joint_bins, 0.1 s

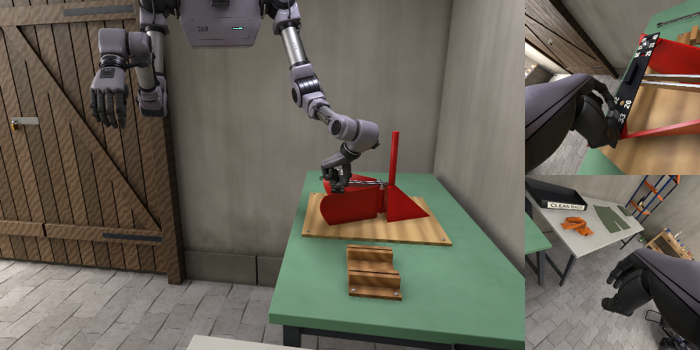R joints 8 5 124 4 -94 3, 474 -290 395, 0 0 -100, 100 0 0, 27, tips 15 26 125, 22 68 126, 5 68 125, -13 68 121, -33 69 109. L joints 17 11 62 26 -113 -153, 356 341 128, 0 1 -100, 86 50 0, 4, tips 14 -33 108, 22 -58 110, 5 -44 64, -12 -42 56, -28 -40 51. Torso joints 733. Base. Camera 1425 -64 516, -95 14 -29, 15 99 -3

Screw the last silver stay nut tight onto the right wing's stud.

128 128 128 128 128 128 73 128 128 128 128 128 128 128 128 128 128 128 128 128 128 128 127 129 129 132 129 133 13 128 129 128 128 127 128 128 128 128 128 129 128 128 128 128 128 128 128 128
